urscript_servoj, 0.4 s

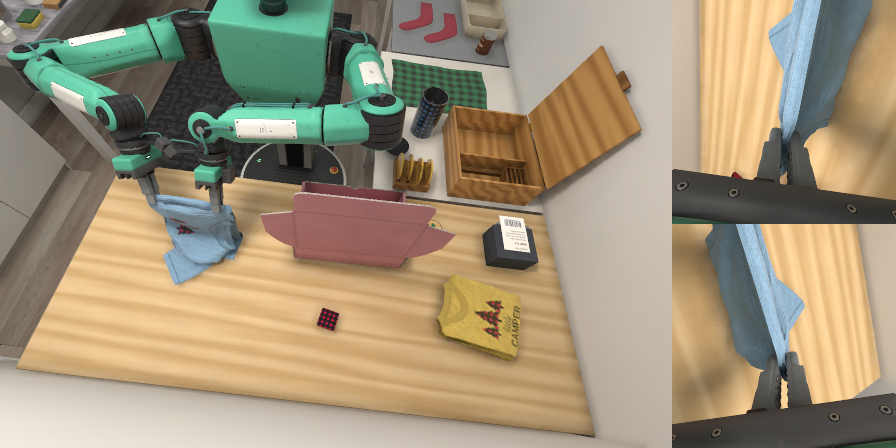R joints 94 56 -80 120 -106 78 -23, 609 -217 181, 51 16 -84, 86 -8 51, 7. L joints 109 12 -97 101 75 -83 1, 611 -55 179, 51 0 -86, -86 0 -51, 7. Torso joints 514. Base. Camera 982 240 888, -46 1 -89, -11 99 7
servoj([1.6409, 0.9722, -1.3991, 2.0897, -1.8569, 1.3584, -0.3930]) # right
rq_move(238) # right
servoj([1.8960, 0.2102, -1.6907, 1.7625, 1.3156, -1.4497, 0.0117]) # left
rq_move(239) # left
set_torso([0.514])
set_base([0.000, 0.000, 0.0000])

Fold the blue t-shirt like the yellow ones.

servoj([1.6077, 1.0161, -1.4445, 2.1806, -1.9094, 1.3196, -0.3308]) # right
rq_move(237) # right
servoj([1.8611, 0.2063, -1.7165, 1.8403, 1.2786, -1.4531, 0.0976]) # left
rq_move(237) # left
set_torso([0.515])
set_base([0.000, 0.000, 0.0004])
